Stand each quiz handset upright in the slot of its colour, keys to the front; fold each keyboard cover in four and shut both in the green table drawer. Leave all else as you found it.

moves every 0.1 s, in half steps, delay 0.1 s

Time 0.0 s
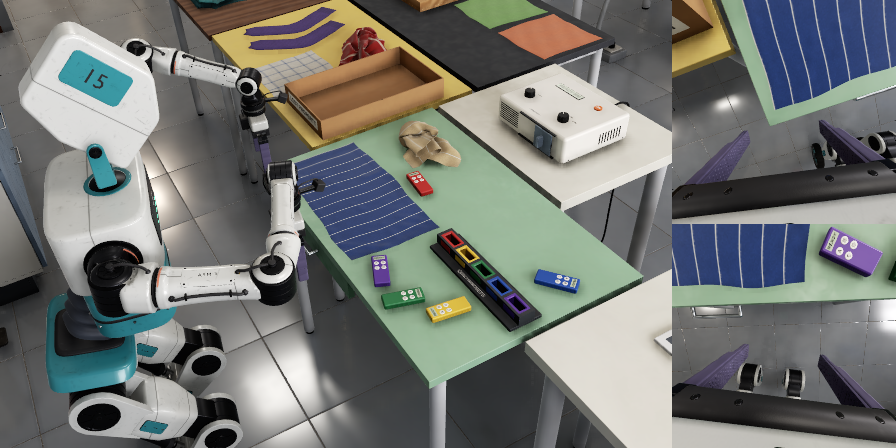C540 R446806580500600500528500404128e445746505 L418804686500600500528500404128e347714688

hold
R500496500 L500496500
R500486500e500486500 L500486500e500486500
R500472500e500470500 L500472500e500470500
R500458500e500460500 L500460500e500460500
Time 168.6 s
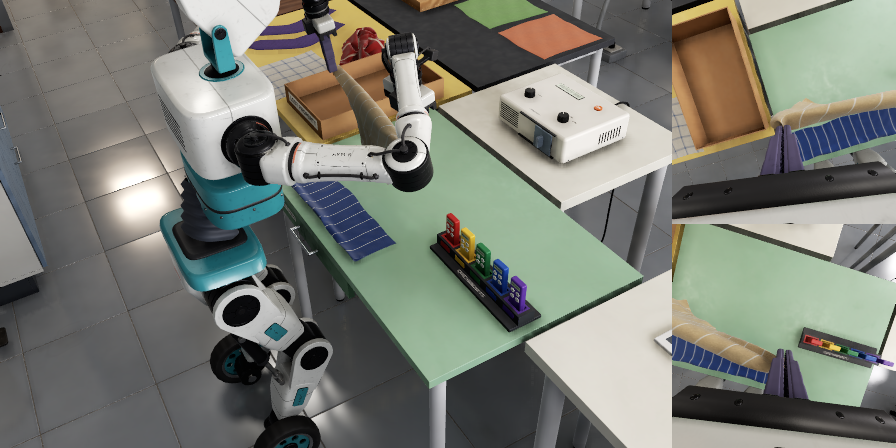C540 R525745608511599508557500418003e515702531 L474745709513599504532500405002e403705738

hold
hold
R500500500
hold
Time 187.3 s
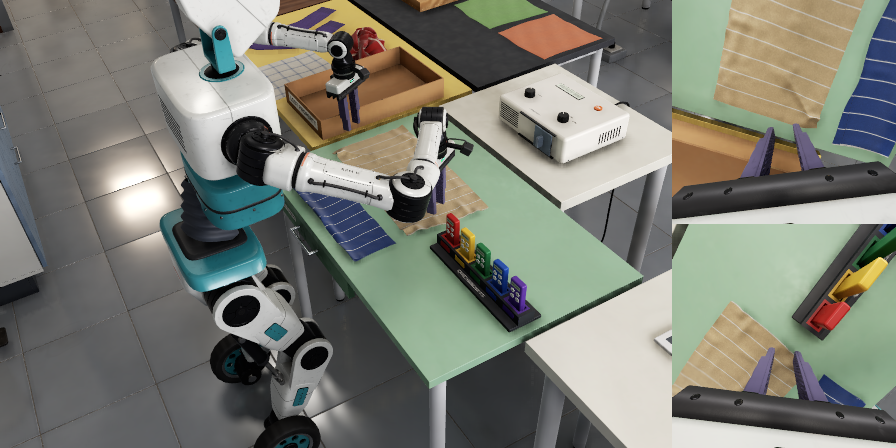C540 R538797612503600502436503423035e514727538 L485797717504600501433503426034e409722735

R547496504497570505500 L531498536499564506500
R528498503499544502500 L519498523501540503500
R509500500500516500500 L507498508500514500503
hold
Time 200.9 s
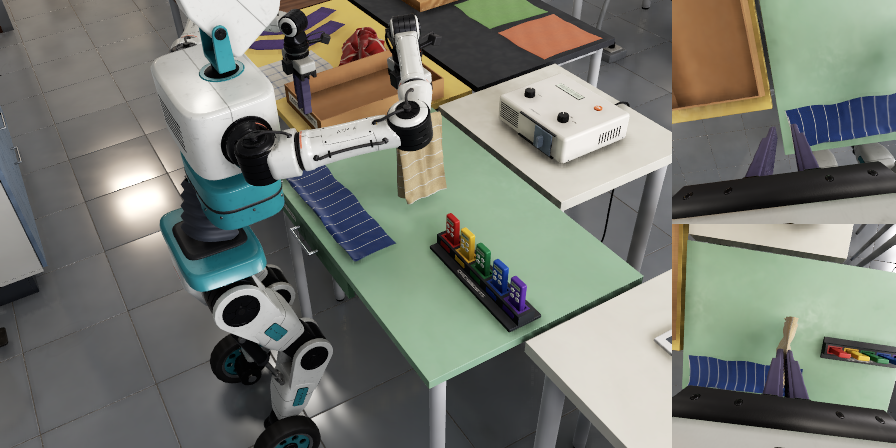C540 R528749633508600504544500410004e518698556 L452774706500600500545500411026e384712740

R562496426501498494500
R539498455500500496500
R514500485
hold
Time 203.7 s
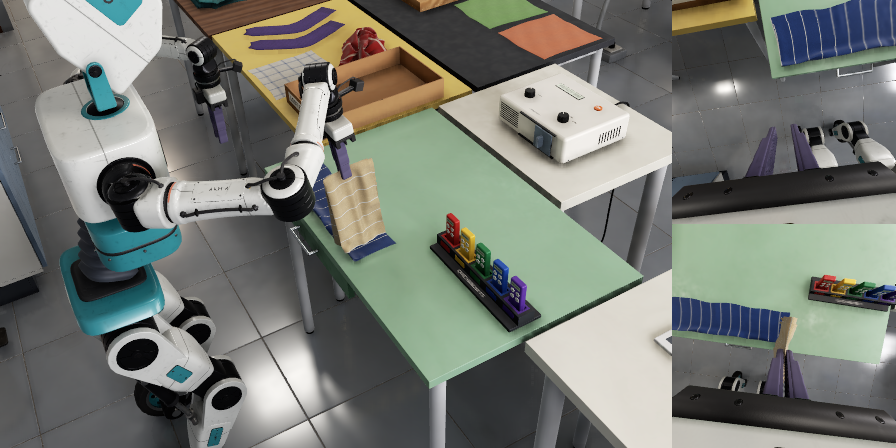C540 R481748588512599506545500411004e458699512 L393774676500600500544500410026e326712710

hold
hold
hold
hold
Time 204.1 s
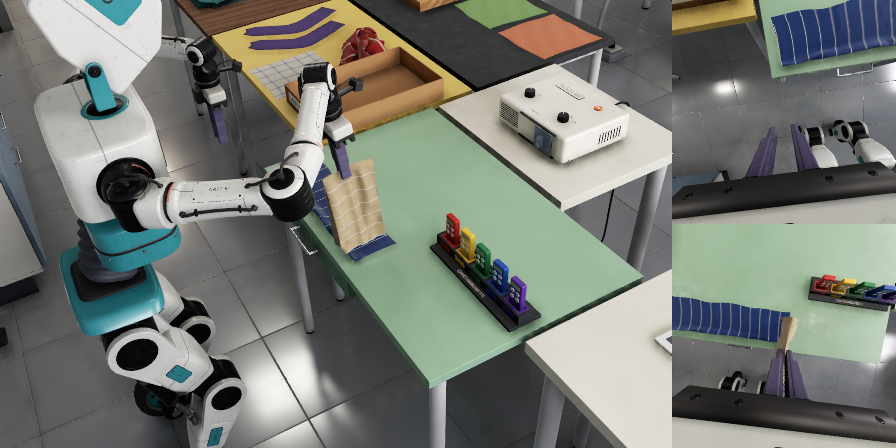C540 R481748588513599506545500411004e458699512 L393774676500600500544500410026e326712710

hold
hold
hold
hold
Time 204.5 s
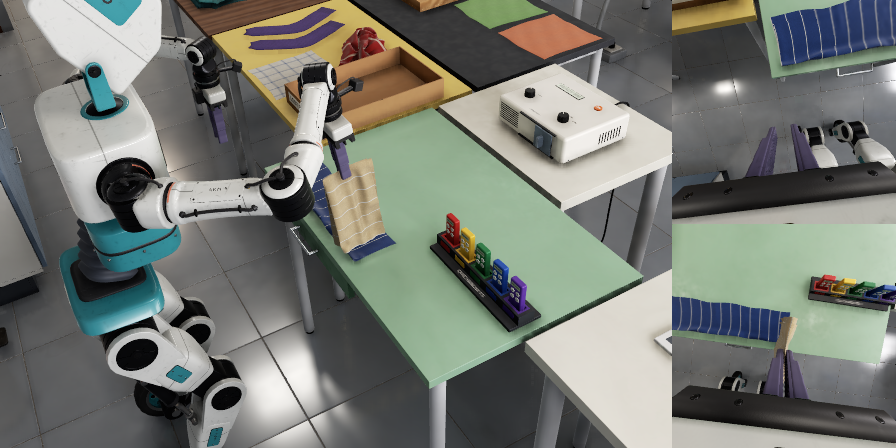C540 R481748588513599506545500411004e458699512 L393774676500600500544500410026e326712710

hold
hold
hold
hold
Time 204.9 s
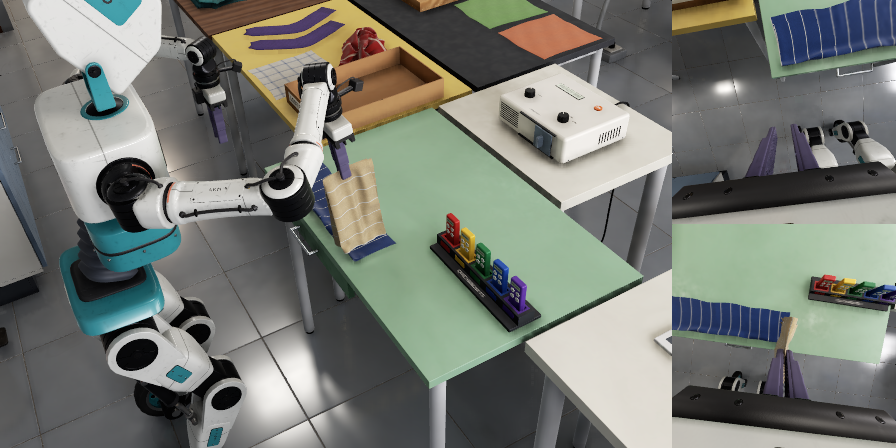C540 R481748588513599506545500411004e458699512 L393774676500600500544500410026e326712710

R516500468 L531522466502530496500
R532500436 L562542431505558494500
R542502422 L573550414507570495500
R541500424 L571550417508570493500
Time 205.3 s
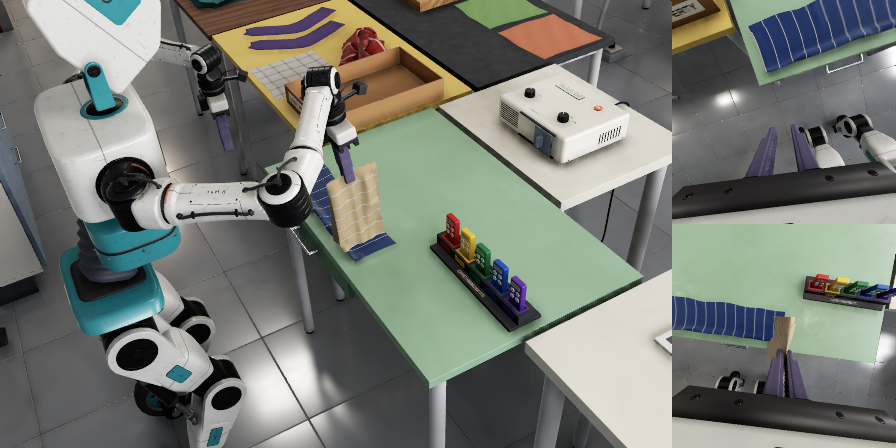C540 R485748581513599507545500411004e457700507 L399778669502600501524501403026e336714710

R538498425 L570550419506570492500e601526468
R536500429 L573550418508570493500e600522461
R524500452 L573550418510570494500e598522453
R510500480 L571550417510568494500
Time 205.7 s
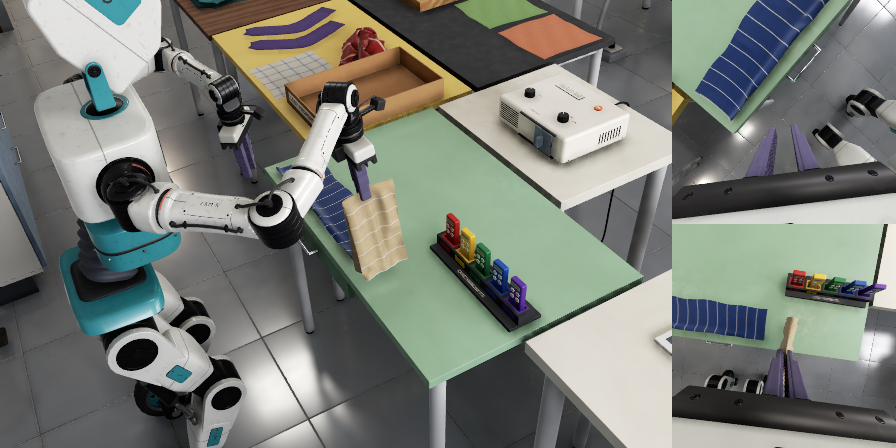C540 R493748565512599507545500411004e453702495 L415789651508600505472507404026e359720703

L570550419512568495500
L572550420513568496500
L569552425513566496500
L562558435512560495500
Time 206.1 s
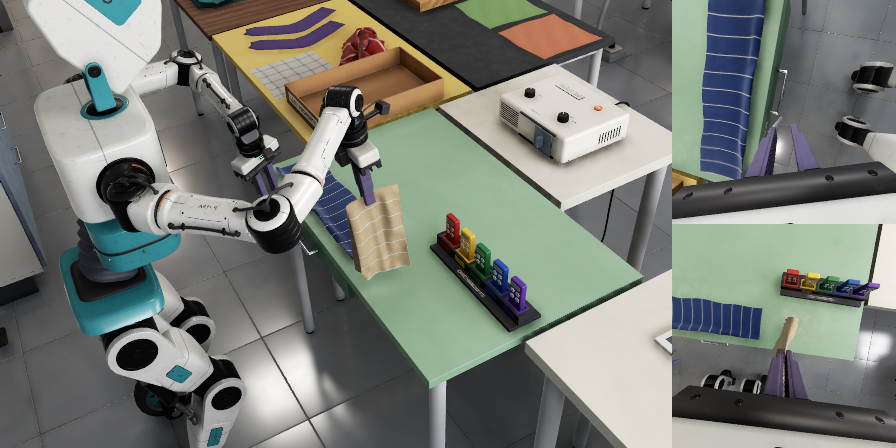C540 R494748563513599506545500411004e453702494 L431801633514599508428516432026e379725689

L545570464506536496500
L527576491504512497500e512530472
L514550503501502498500
L505516503
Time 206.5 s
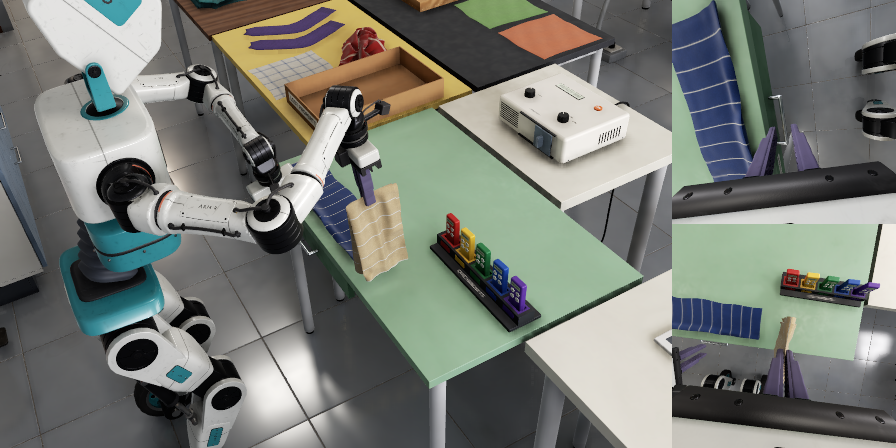C540 R494748563513599506545500411004e453702494 L440815624518598510412520456026e387731677

hold
hold
hold
hold
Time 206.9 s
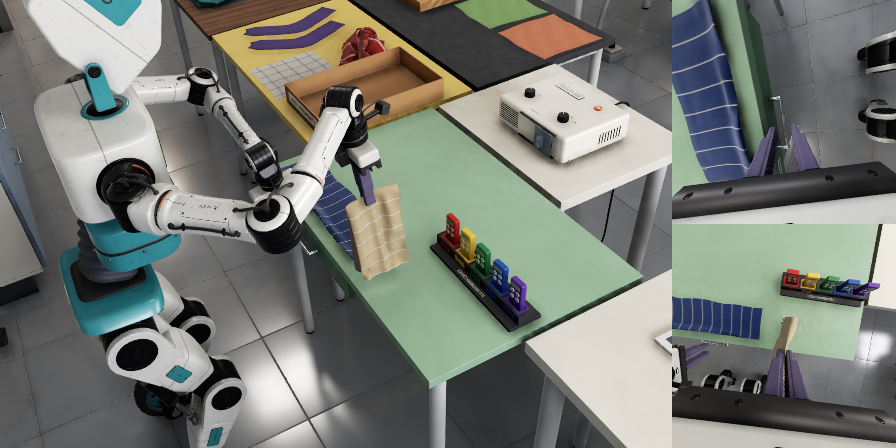C540 R494748563513599506545500411004e453702494 L441817624518598510412521456026e387732677

R502500501
L501500503
hold
hold
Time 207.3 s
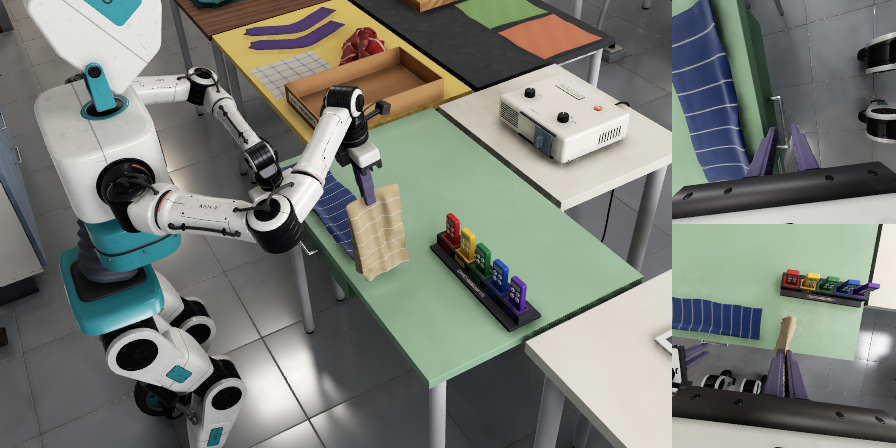C540 R494748563512599506545500411004e453702494 L441817624518598510412521456026e387732677

hold
hold
hold
hold
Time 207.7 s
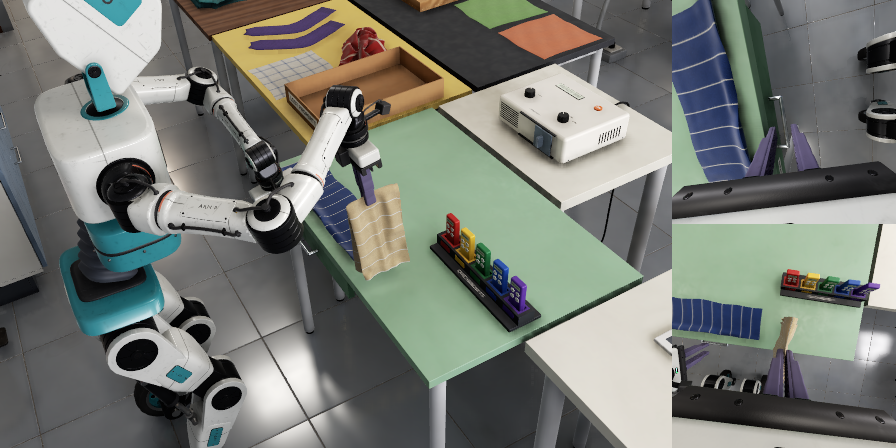C540 R494748563513599506545500411004e453702494 L441817625518598510413521456026e387732677

hold
L505532503
L511564505
L512570506
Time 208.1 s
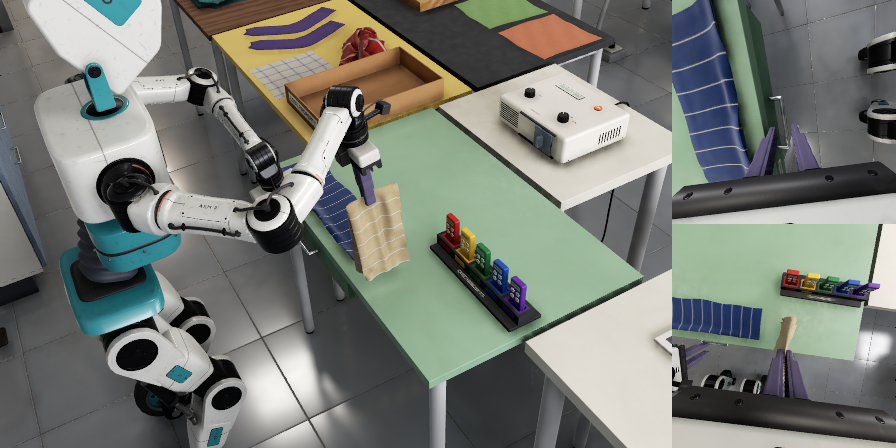C540 R494748563513599506545500411004e453702494 L442820625518598510413521456026e387733677

L512556504498500499474
L507542504
L505528503
L504514502
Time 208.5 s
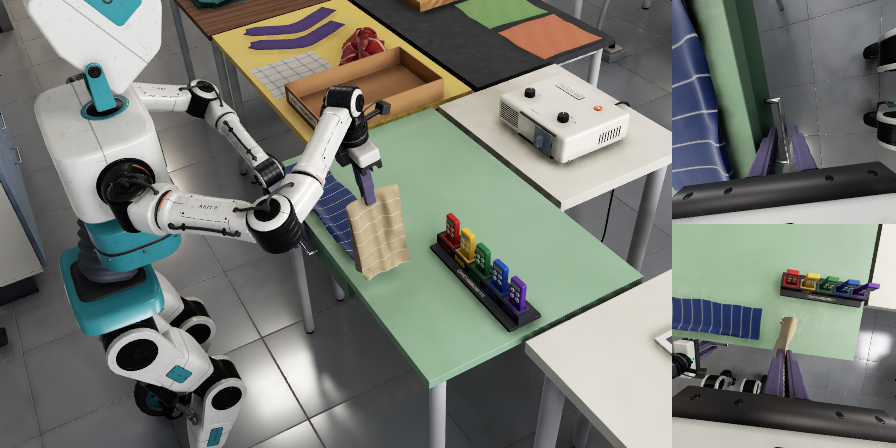C540 R494748563513599506545500411004e453702494 L444833626518598509413520456012e386740673

hold
L504512502
hold
hold
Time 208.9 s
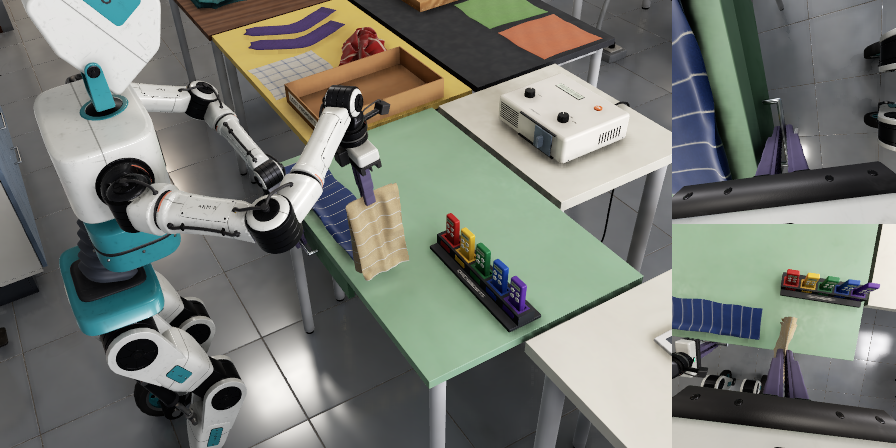C540 R494748563513599506545500411004e453702494 L444833626518598509413520456010e386740673

hold
hold
hold
hold
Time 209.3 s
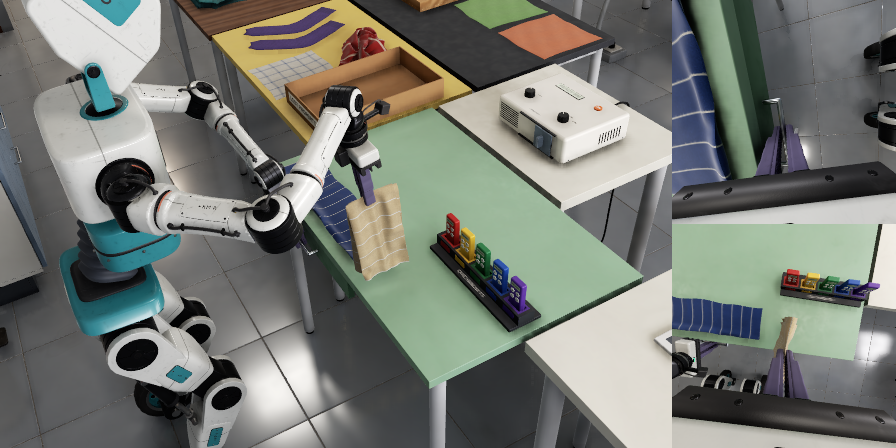C540 R494748563513599506545500411004e453702494 L444833626518598509413520456010e386740673

hold
hold
hold
L489512495500500500500
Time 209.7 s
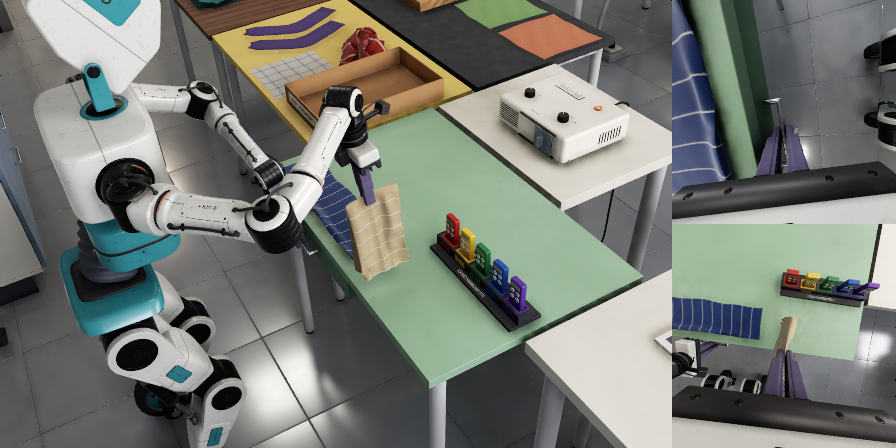C540 R494748563513599506545500411004e453702494 L444833626518598509413520456010e386740673

L470512485499500502500
L436512468497500505500e493506505
L408512451495500511500
L402512450495500511500
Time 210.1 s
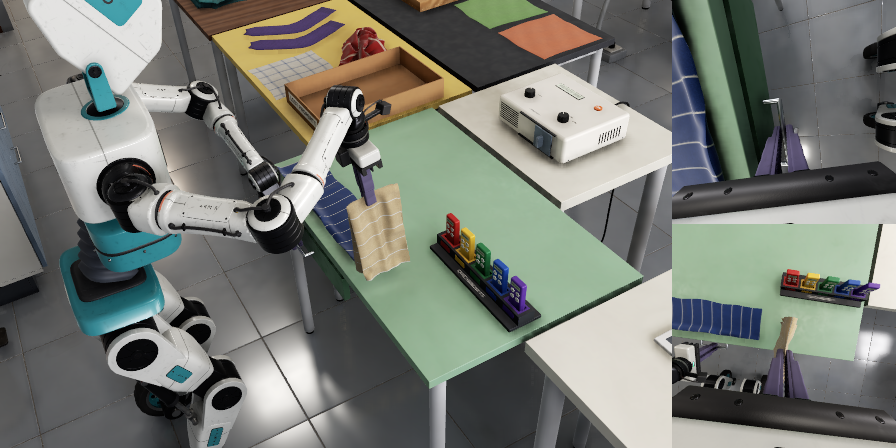C540 R495748563512599506545500411004e453702494 L439833623519598509413521456010e385741674

L404512451495500511500
L404512451495500511500
L404512451494500512500
L404512451494500512500e492522489
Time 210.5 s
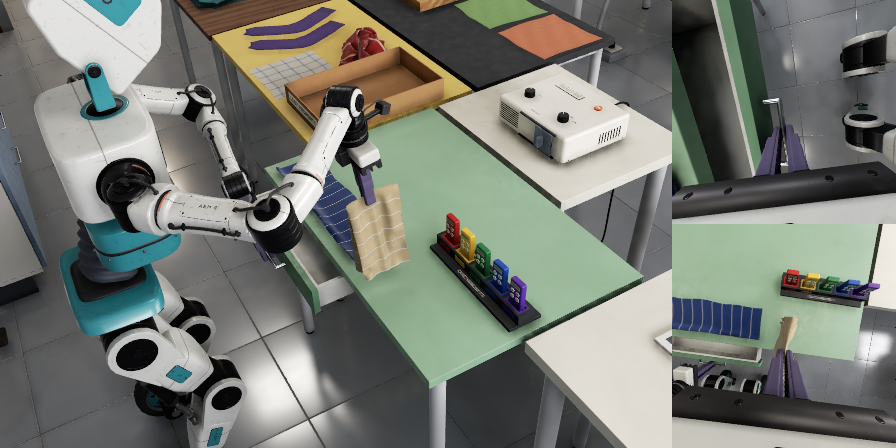C540 R494748563513599506545500411004e453702494 L419833613514599507412516455010e382744675

L405512452495500511500
L411512455495500509500
L423512461496500507516
L445512472
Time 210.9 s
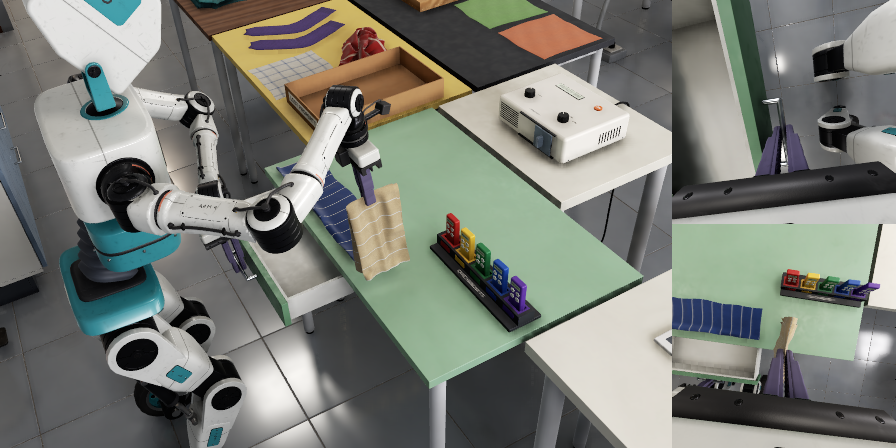C540 R494748563513599506545500411004e453702494 L401833604509600504411510455010e380749673

L464512482
hold
L491510495
L498500499
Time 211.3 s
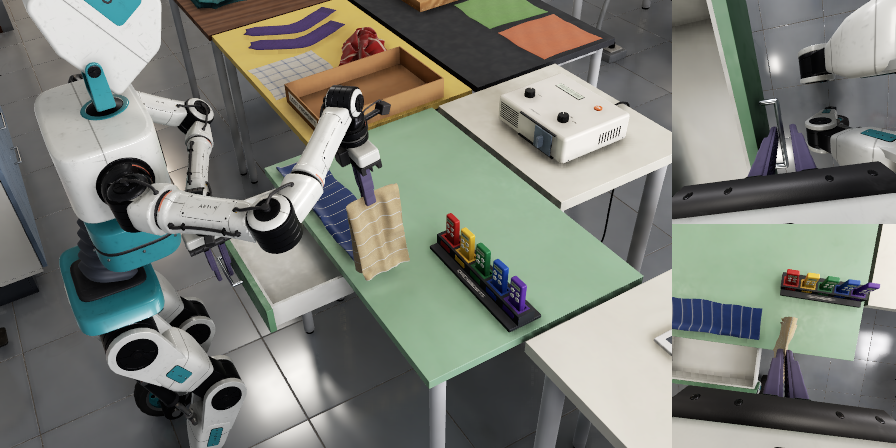C540 R494748563512599506545500411004e453702494 L393834600507600504411508455026e379752671

hold
L500500500499500502500
hold
hold
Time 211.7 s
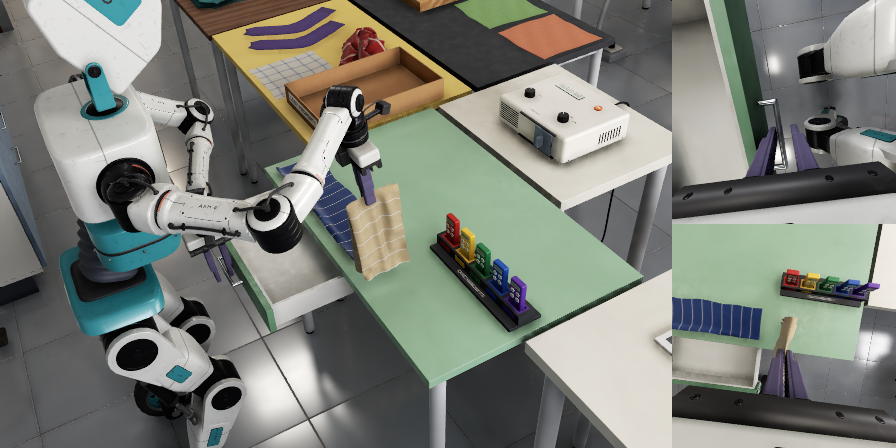C540 R494748563513599506545500411004e453702494 L393834600506600503411507455026e379752671

hold
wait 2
L499466502
R498500504 L501430503
R482500518 L507412504e523458512
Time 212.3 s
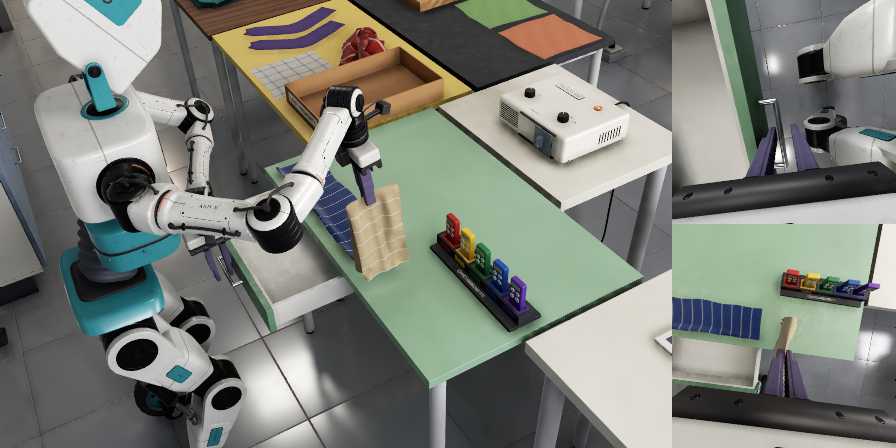C540 R494748563513599506545500411004e453702494 L393832600506600503411507455026e380751671

R463502537499500502500 L512410506
R440502561 L515410514
R420502583499500502500 L512414529500498500513
R410502589499500502500 L503424555500480500500
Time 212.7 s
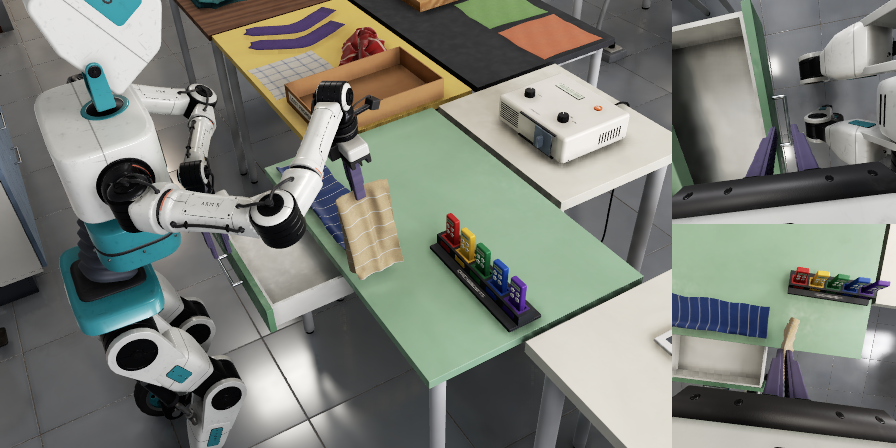C540 R487749571512599506544500410004e454701498 L395812602506600503411507455026e384742675

R409502591500500504500e516486571 L492438581497458501527
R410500589 L489450602496446503500
R410502589498498504500 L487458614496444503530
R412502590 L491462619497442501500
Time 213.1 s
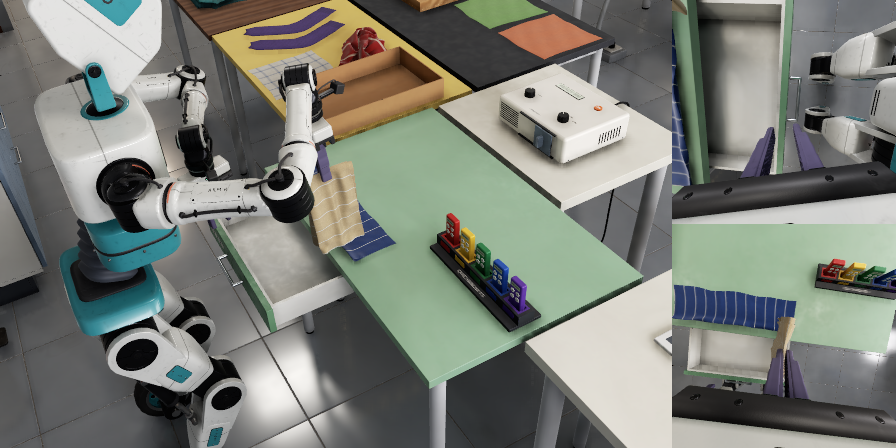C540 R467749590511599505544500410004e458699514 L395798618506600502426506433045e374734690

R412502590501500503500 L495462621497442501500
R412502590501500503500 L490460622498444504500
R412502590501500503500 L481460622498444504500
R412502590501500503500 L469460619499442502500
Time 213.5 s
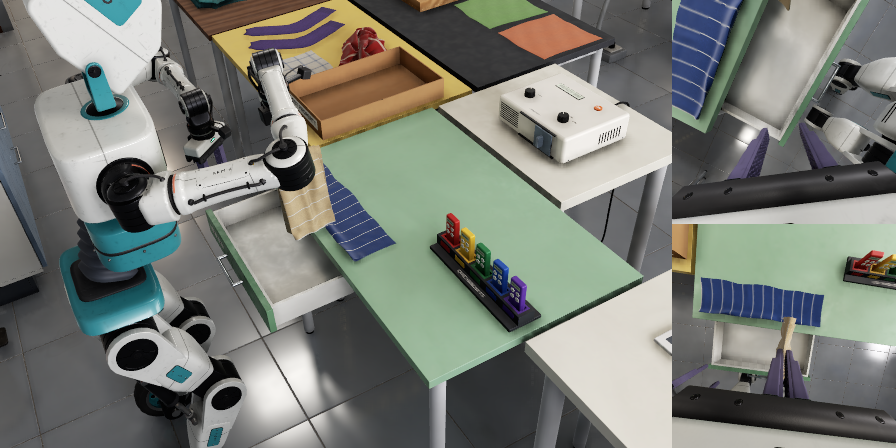C540 R448749610509600504545499411004e458697536 L393789644504600501460502408056e348725706

R411502587501500503500 L458460613499442502500
R411502587 L456462610499444502500
R416506587501500503500 L459462612499444502500
R431520570 L465462614498444504500
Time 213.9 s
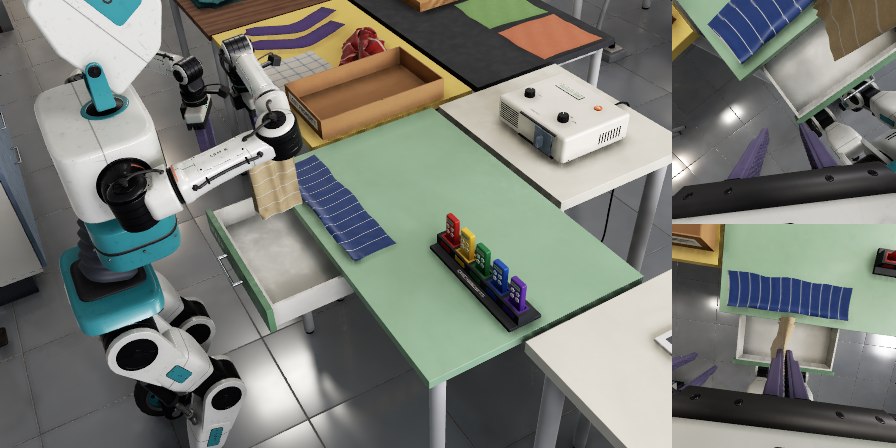C540 R431750627507600503544499410004e450695558 L386781666502600500498501400056e320715709

R453536548 L472462609500446504500
R477556524 L482470580501460503500
R494568508 L490482551502476501500
R500574500 L496494525502488501500
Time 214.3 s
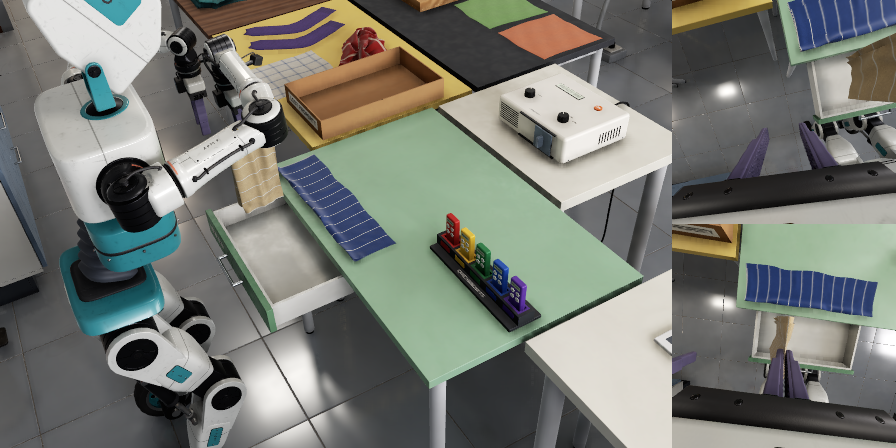C540 R418757641507600503544500410004e444698571 L378772691501600499540499408056e305710707

R501576498
R504572493
R510566485 L498500499
R517558471
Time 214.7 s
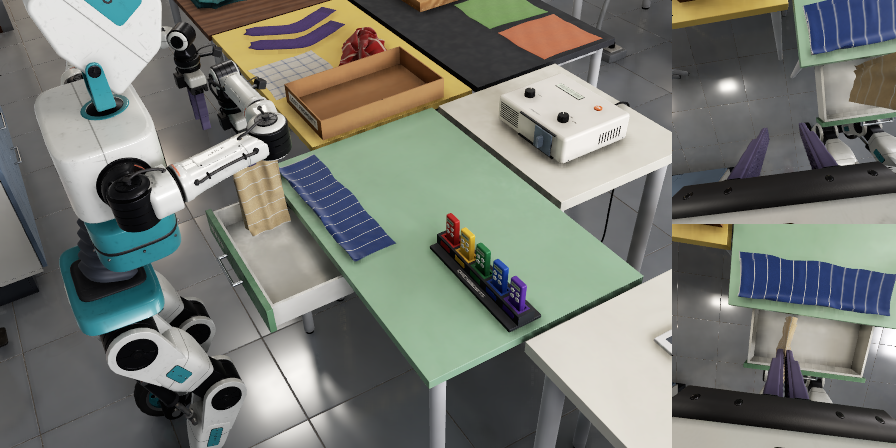C540 R418774640506600503544500410004e445707570 L378771695500600500545500411056e304710706

R524552456 L500500500
R528548449
R531548448
R531548448
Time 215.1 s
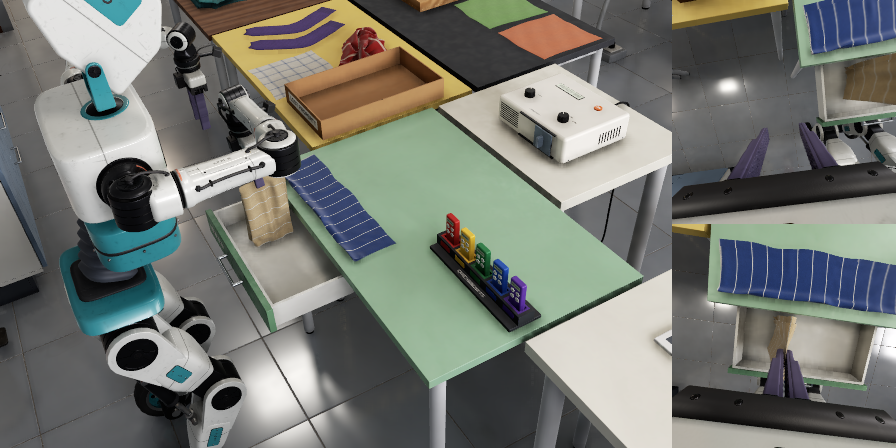C540 R422786632506600504545501410004e450713562 L378771695500600500545500411056e304710706

R531548448
R530548450
R532548451
R532548454
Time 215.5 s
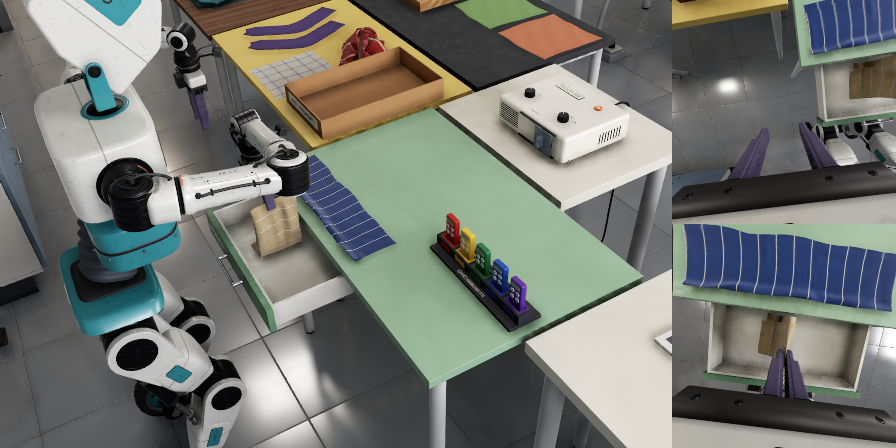C540 R429796621506600504545500410004e454717550 L378771695500600500545500411056e304710706

R532550451
R531550453
R531550453
R531550453
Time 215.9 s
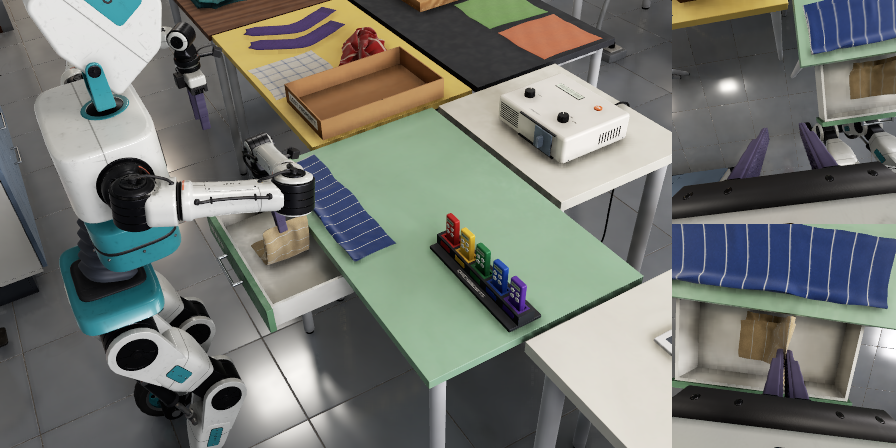C540 R436807610506600503544500410004e457722539 L378771695500600500545500411056e304710706

R532550451
R532550451
R532550454
R531550453
